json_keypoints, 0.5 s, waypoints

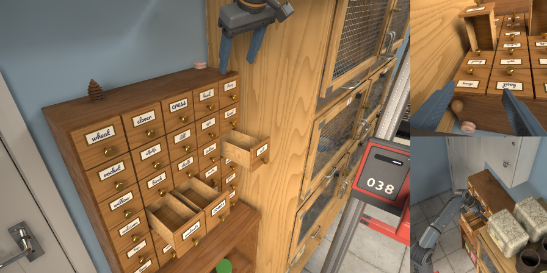R 169 -528 1444, -30 -46 -84, 94 -31 -16, 80. Camera 686 -119 1579, -60 -64 -48, -71 70 -6
{"arm": {"points": [204.0, -473.0, 1544.3, 121.6, -512.4, 1451.7, 215.4, -543.8, 1435.8]}}

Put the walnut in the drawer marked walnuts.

{"arm": {"points": [132.5, -552.1, 1538.3, 57.1, -590.9, 1442.6, 134.5, -632.8, 1439.2]}}
